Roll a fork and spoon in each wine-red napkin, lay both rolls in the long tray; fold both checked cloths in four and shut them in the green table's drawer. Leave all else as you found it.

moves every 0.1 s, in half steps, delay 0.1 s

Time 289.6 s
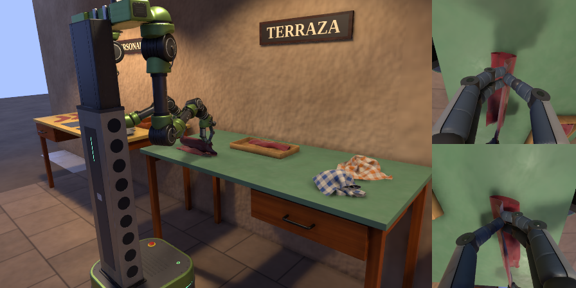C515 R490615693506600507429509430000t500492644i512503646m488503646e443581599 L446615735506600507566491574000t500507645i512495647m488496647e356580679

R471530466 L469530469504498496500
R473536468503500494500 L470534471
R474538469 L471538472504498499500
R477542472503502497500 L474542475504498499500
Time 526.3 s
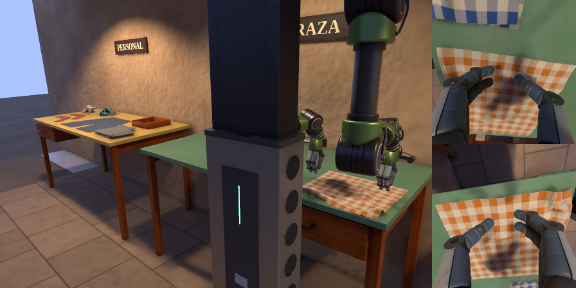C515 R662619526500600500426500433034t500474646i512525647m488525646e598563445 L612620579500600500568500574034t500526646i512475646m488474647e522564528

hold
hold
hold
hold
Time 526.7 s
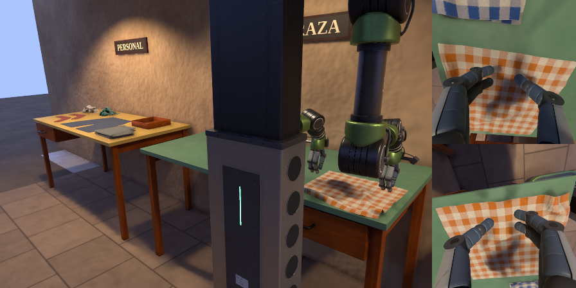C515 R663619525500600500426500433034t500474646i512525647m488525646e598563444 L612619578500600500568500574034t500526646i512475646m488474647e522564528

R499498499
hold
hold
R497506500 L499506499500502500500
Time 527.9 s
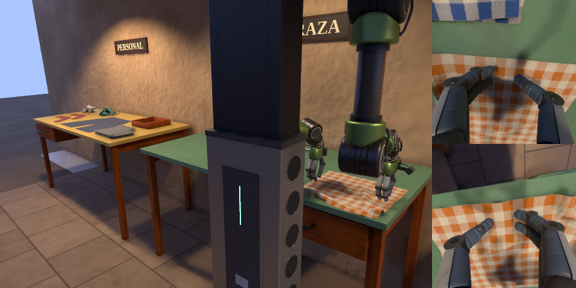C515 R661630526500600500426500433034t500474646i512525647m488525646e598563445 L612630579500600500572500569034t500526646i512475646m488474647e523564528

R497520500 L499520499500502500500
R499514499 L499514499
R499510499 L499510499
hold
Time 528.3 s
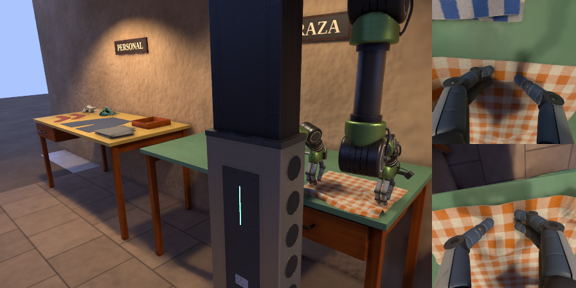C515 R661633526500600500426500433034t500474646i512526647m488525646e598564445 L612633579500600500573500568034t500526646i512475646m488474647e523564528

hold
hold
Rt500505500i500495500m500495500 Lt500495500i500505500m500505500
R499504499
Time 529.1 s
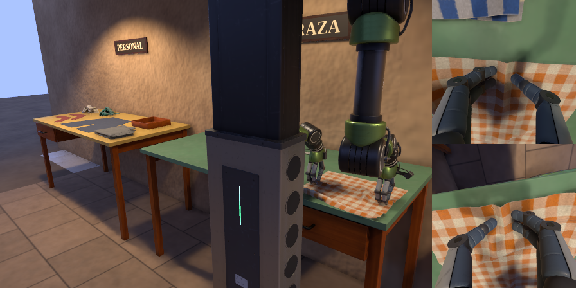C515 R661633526500600500426500433022t500480645i512520646m488519646e599564445 L612634579500600500573500568022t500520645i512480646m488480647e523564528

Rt500505500i500496500m500495500 Lt500495500i500504500m500505500
Rt500505500i500496500m500495500 Lt500495500i500504500m500505500
Rt500504500i500496500m500495500 Lt500495500i500504500m500505500
Rt500504500i500496500m500495500 Lt500495500i500504500m500505500
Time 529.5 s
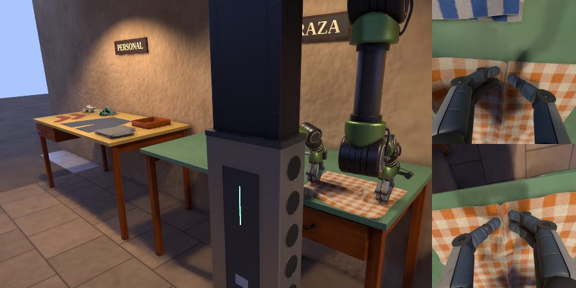C515 R661633526500600500426500433011t500486645i512514646m488514646e598564445 L612634579500600500573500568011t500514645i512485646m488486647e523564528

Rt500504500i500496500m500495500 Lt500495500i500504500m500505500
Rt500504500i500496500m500495500 Lt500495500i500504500m500505500
Rt500504500i500496500m500495500 Lt500495500i500504500m500505500
Rt500504500i500496500m500495500 Lt500495500i500504500m500505500
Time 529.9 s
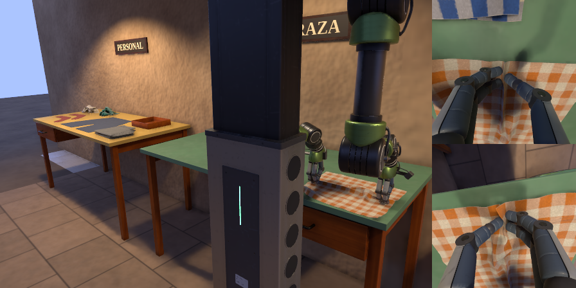C515 R661633526500600500426500433002t500490645i512510646m488509647e598564445 L612633579500600500573500568001t500508646i512490646m488491647e523564528

Rt500504500i500496500m500495500 Lt500495500i500504501m500506500
Rt500505500i500495500m500495500 Lt500499499i500505500m500506499
Rt500499500i500495500m500494500 Li500506500m500507499
Ri500494499m500494499 Lt500499499i500507499
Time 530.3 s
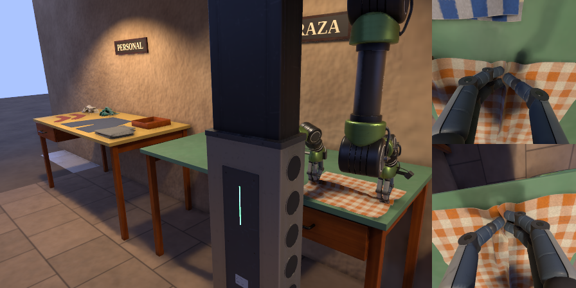C515 R661633526500600501426500433000t500492646i512508647m488506648e598563445 L612633579500600500573500568000t500508646i512492647m488494648e523564528

Rt500500499i500493499m500498499 Li500507499m500502499
Rt500506498i500497499m500495498 Lt500492497i500506497m500506497
Rt500514494i500492496m500490495 L500506500t500484492i500511494m500512494
Rt500520490i500487493m500485492 Lt500478488i500515491m500517491
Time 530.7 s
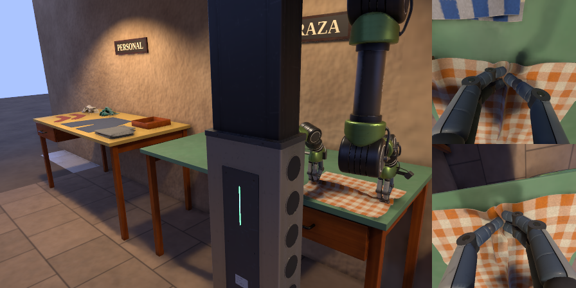C515 R661633526500600501426500433000t500491646i512505647m488504647e598564445 L612633579500600500573500568000t500509646i512495647m488496647e523564528

Rt500521489i500486492m500484491 Li500515492
Rm500484492
R499504499
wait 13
R499498499 L499498499
R499492499 L499490499
R499478499501500499500 L499478499501498499500
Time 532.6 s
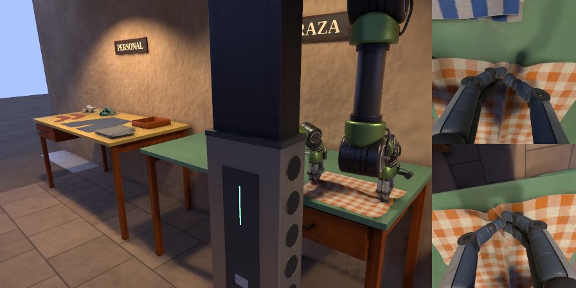C515 R661633526500600500426500433000t500492645i512504646m488503647e598564445 L612633579500600500573500568000t500508645i512496646m488496647e523564528

R500464500 L497464500
R499448501503500497500 L497448500503498497500
R499438501503500497500 L497438500503498497500
R499428501504500496500 L499428501503498497500
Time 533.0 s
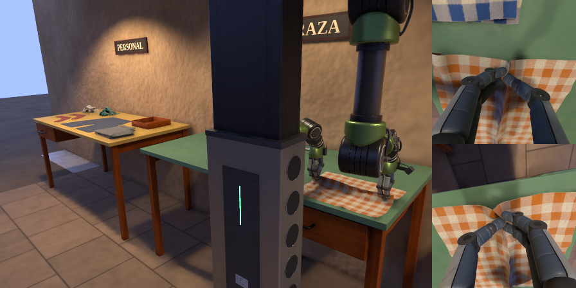C515 R661628526501600501426501433000t500493645i512504646m488503647e598563444 L612628579501600501572498569000t500507645i512496646m488496647e522564528

R501424504504500496500 L500424503504498496500
R504420507504500496500 L503420506504498496500
R505418511504500496500 L504418510504498496500
R509416516504500496500 L507416516504498496500
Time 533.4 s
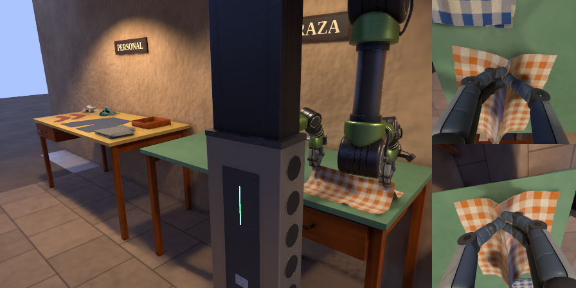C515 R662615527503600504426505433000t500493645i512504646m488503647e597563443 L612615580503600503571495570000t500507645i512496646m488496647e521564527

R511414520506500495500 L509414519506498495500
R515414524506500495500 L512414522506498495500
R516414529504500493500 L515414524506496495500
R520418533504500493500 L518418530506496495500
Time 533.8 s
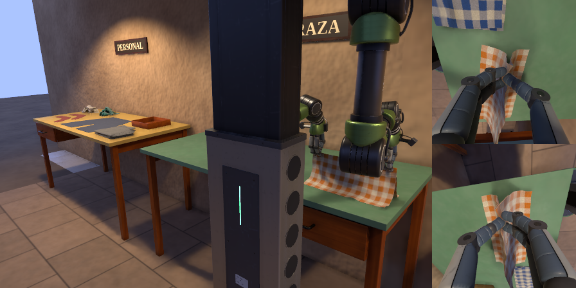C515 R664602531506600507426509433000t500493645i512504646m488503647e599564445 L614602583506600507570491570000t500507645i512496646m488496647e522564528

R523424539506500495500 L523424536506496495500
R530436546506500495500 L527436543506498495500
R535448552 L533448549504498496500
R544462561504500496500 L539464556504498496500
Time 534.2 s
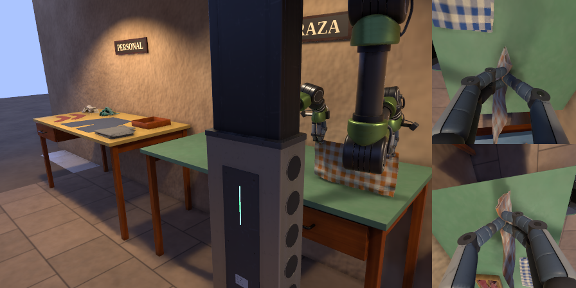C515 R668590538509599510427513433000t500493645i512504646m488503647e603564452 L618590589509599510569487571000t500507645i512496646m488496647e528564531

R549474566 L545474562
R553484568503500497500 L548484565503498497500
R552488567503500497500 L548486565503498497500
R545490559503500497500 L542490556503498497500
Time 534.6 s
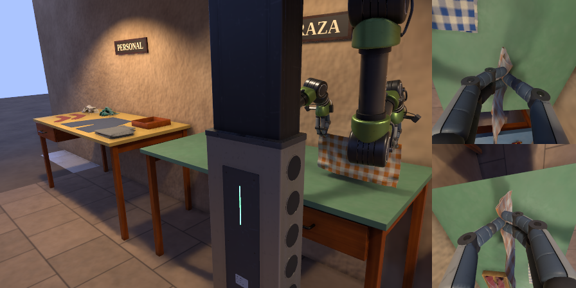C515 R676586548511599511427515434000t500493645i512504646m488503647e610563462 L626586600510599511568485572000t500507645i512496646m488496647e537563537

R537490551 L535492549
R526492536 L526494536503498497500
R518494525501500499500 L518494525
R510498513
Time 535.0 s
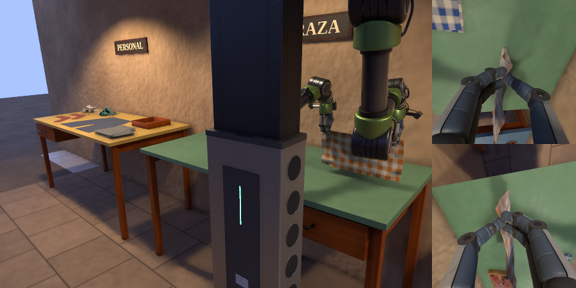C515 R683585557511599512427516434000t500493645i512504646m488503647e616562471 L632585608511599512567483572000t500507645i512496646m488496647e545561542

hold
R500498500501500499500 L500498500
R499498499
hold
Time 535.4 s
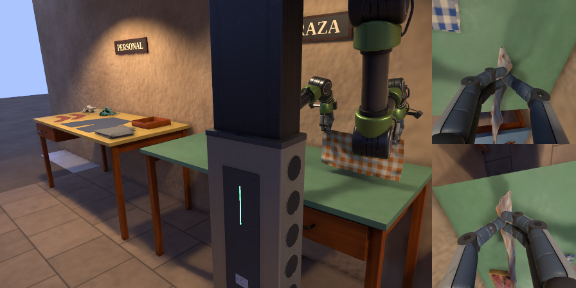C515 R684585558512598513427517434000t500493645i512504646m488503647e617561472 L632585609512598513567483573000t500507645i512496646m488496647e546560543

hold
hold
hold
hold
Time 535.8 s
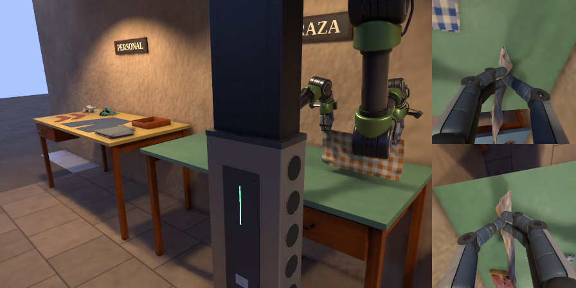C515 R684585558512598513427518434000t500493645i512504646m488503647e617561472 L633585609512598513567483573000t500507645i512496646m488496647e546560543

hold
hold
hold
hold
R495502494 L493502493
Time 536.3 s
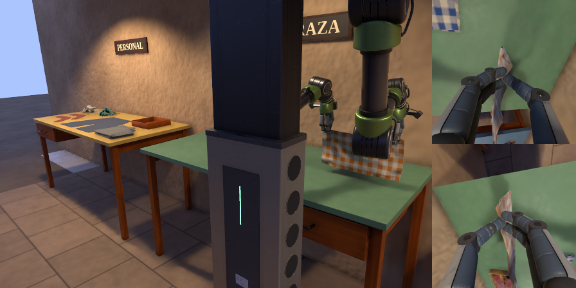C515 R684585558512598513427518434000t500493645i512504646m488503647e617561472 L633585609512598513567483573000t500507645i512496646m488496647e546560543

R489508488 L486506488
R479514475 L477514478
R471520467 L467520471
R463526458 L459526462
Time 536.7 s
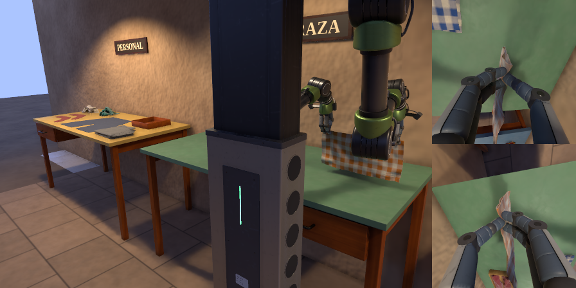C515 R682586557512598513427518434000t500493645i512504646m488503647e616562470 L631586608512598513567482573000t500507645i512496646m488496647e544561542

R459528454 L454526458
R455528452 L453528453
R455528452 L455528452
R455528452 L455528452
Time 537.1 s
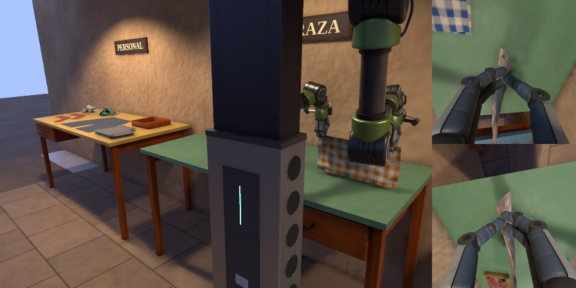C515 R676590550512598513427518434000t500493645i512504646m488503647e610563462 L624590601512598513567482573000t500507645i512496646m488496647e536563537

R455528452 L455528452
R453528451 L452528452
R453528451 L453528451
R455528452 L455528452
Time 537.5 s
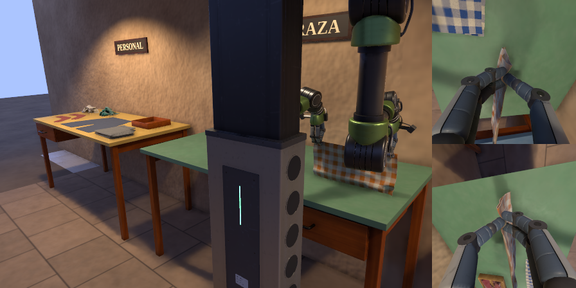C515 R669595542512598513427518434000t500493645i512504646m488503647e604564453 L617595594512598513567482573000t500507645i512496646m488496647e527564531

R456530453 L455530452
R457534455 L456534456
R459538456 L459538456
R459540456 L459540459
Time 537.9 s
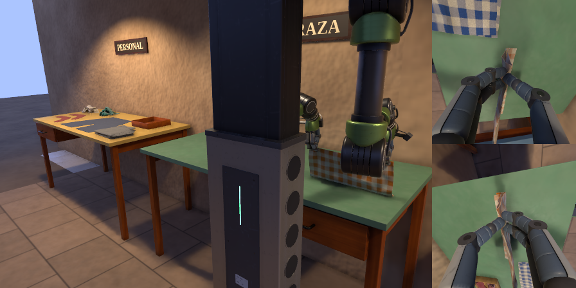C515 R662600535512598513427518434000t500493645i512504646m488503647e598563443 L610600586512598513567483573000t500507645i512496646m488496647e517564525

R460542458 L460542458
R462544459 L462544459
R462544459 L462546459
R462546459 L462546459
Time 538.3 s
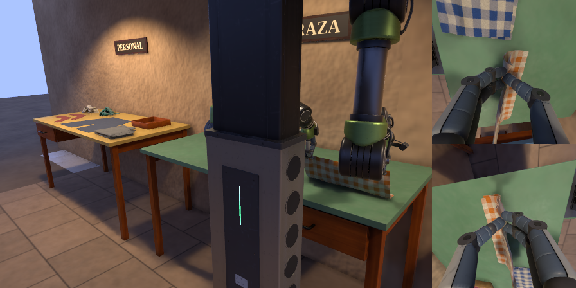C515 R656607528512598513427518434000t500493645i512504646m488503647e594562434 L604606579512598513567482573000t500507645i512496646m488496647e508562521

R462544459 L462544459
R462544459 L462544459
R462544459 L460544461
R460546458 L462546459
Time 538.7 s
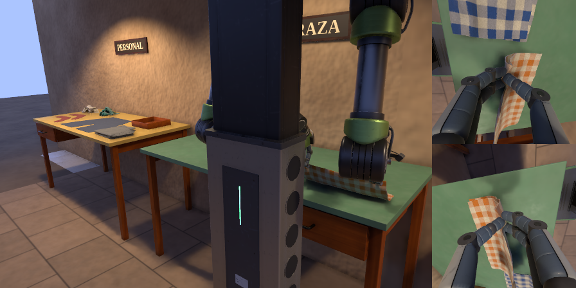C515 R650614522512598513427518434000t500493645i512504646m488503647e590559426 L598614573512598513567483573000t500507645i512496646m488496647e500560519

R462546459 L462546459
R461544462 L462544459
R463544464 L461544462
R466542464 L467542465
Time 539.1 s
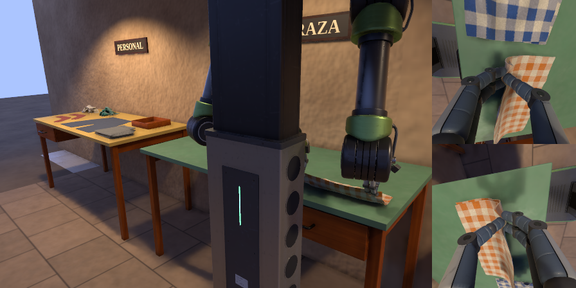C515 R644621515512598513427518434000t500493645i512504646m488503647e589556419 L591621567512598513567483573000t500507645i512496646m488496647e493558518

R471540469 L470540468
R475534474 L477534475
R481530480 L478530480
R485524484 L486524485
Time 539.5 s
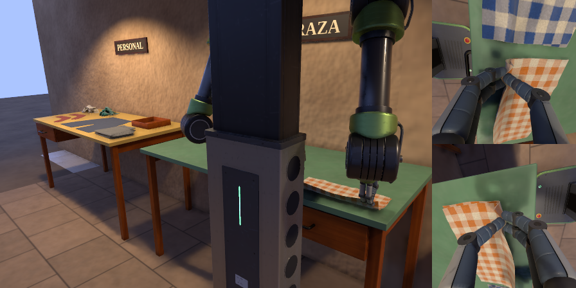C515 R638628510512598513427518434000t500493645i512504646m488503647e589554414 L586628561512598513567482573000t500507645i512496646m488496647e488556519

R490518490 L490516490
L495510494
hold
hold
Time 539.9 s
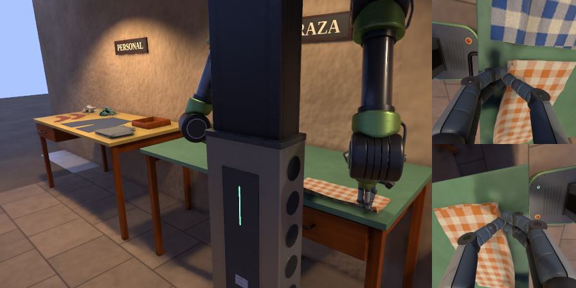C515 R637631508512598513427518434000t500493645i512504646m488503647e590553412 L584631559512598513567482572000t500507645i512496646m488496647e486556520

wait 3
L500500500
hold
hold
R499500499t500516491i500489494m500487493 Lt500483491i500511494m500513493
Rt500502497i500502498m500501498 Lt500497497i500498498m500499498
Rt500486500i500516500m500517500 L500500500t500514500i500484500m500484500
Rt500481501i500521501m500520500 Lt500520501i500479501m500480500
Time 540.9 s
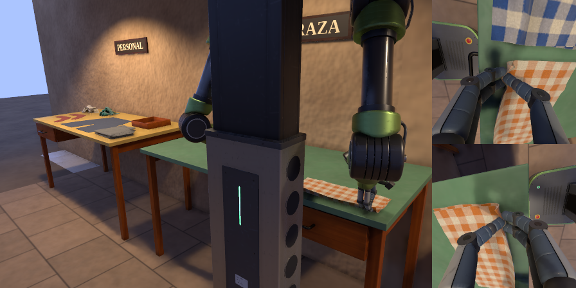C515 R636632508512598513427518434000t500493645i512505646m488504646e590553412 L584632559512598513567483573000t500507645i512495646m488496646e486556520

Rt500481502i500519502m500520501 Lt500519501i500481501m500480500
Rt500490500i500510500m500511500 Lt500510500i500490500m500489500
Rt500497500i500504500 Lt500503500
Ri500501500 Li500499500
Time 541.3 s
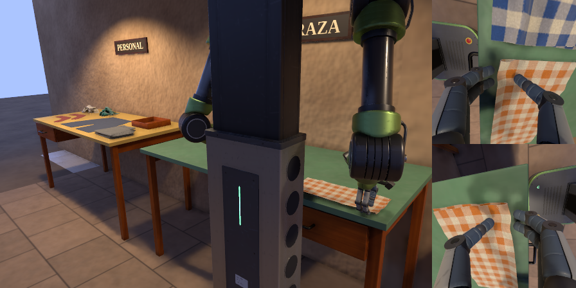C515 R636632508512598513427518434034t500473646i512525647m488525647e590553412 L584632559512598513567483573034t500527645i512475647m488475646e486556519

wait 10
R500496500 L500496500
R500492500 L500492500
R499484499 L499484499
R499476499 L499476499
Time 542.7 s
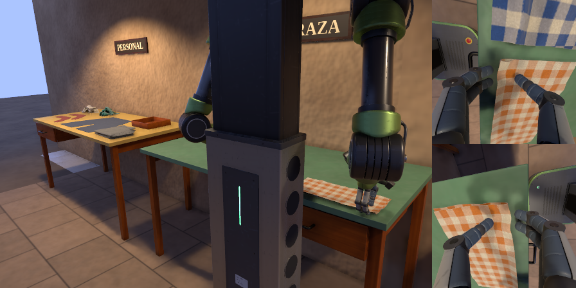C515 R636631508512598513427518434036t500473645i512526647m488526646e590553412 L584631559512598513567483573036t500527646i512474646m488474646e486555519

R496468498 L497468497499498499500
R493462496499502501500 L493462496497496500500
R486458491497506503500 L487458493496488501500
R481452488497512506500 L479452490496482501500
